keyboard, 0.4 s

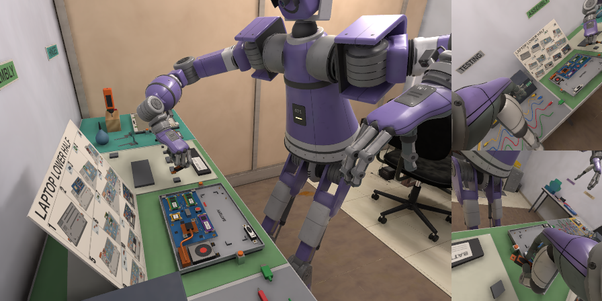R -159 451 820, -1 100 0, 81 0 -58, 4, tips 18 33 107, 19 58 108, 7 45 62, -10 43 56. L 246 212 381, 0 100 0, 98 0 19, 96, tips 15 12 123, 21 -106 124, 4 -106 125, -13 -107 122. Base. Camera 528, 0 43 90, 100 1 0

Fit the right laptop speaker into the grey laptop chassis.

R> d44 f4 s20 q17 x4
